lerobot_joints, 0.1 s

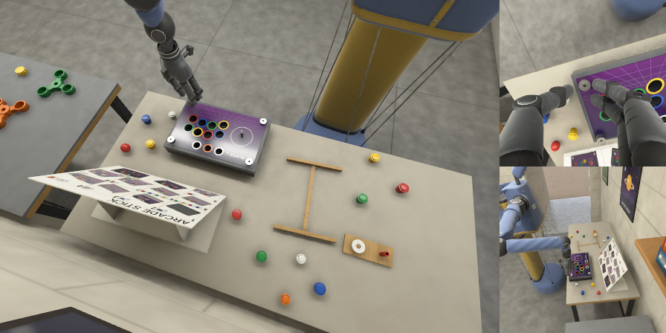R joints 79 84 -94 111 -77 -7 41, 545 -627 109, -1 0 -100, 24 97 -1, 30, tips 0 -27 177, 15 26 178, -15 26 178. Torso joints 811. Base. Camera 971 -183 765, -36 -17 -92, -40 92 -1
{"j1.pos": 78.7, "j2.pos": 83.6, "j3.pos": -93.5, "j4.pos": 110.7, "j5.pos": -77.1, "j6.pos": -6.8, "j7.pos": 40.6, "grip.pos": 20, "thumb_x.pos": 0.0, "thumb_y.pos": -27.0, "thumb_z.pos": 176.6, "index_x.pos": 15.2, "index_y.pos": 25.8, "index_z.pos": 177.9, "middle_x.pos": -15.2, "middle_y.pos": 25.7, "middle_z.pos": 178.1, "t1.pos": 810.6, "forward.pos": 0.0, "left.pos": 0.0, "turn_left.pos": 0.0}

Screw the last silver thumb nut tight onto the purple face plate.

{"j1.pos": 78.4, "j2.pos": 83.6, "j3.pos": -93.6, "j4.pos": 110.7, "j5.pos": -76.8, "j6.pos": -7.0, "j7.pos": 40.6, "grip.pos": 19, "thumb_x.pos": 0.0, "thumb_y.pos": -26.0, "thumb_z.pos": 176.6, "index_x.pos": 15.2, "index_y.pos": 26.3, "index_z.pos": 178.4, "middle_x.pos": -15.2, "middle_y.pos": 24.7, "middle_z.pos": 178.1, "t1.pos": 810.5, "forward.pos": 0.0, "left.pos": 0.0, "turn_left.pos": 0.0}
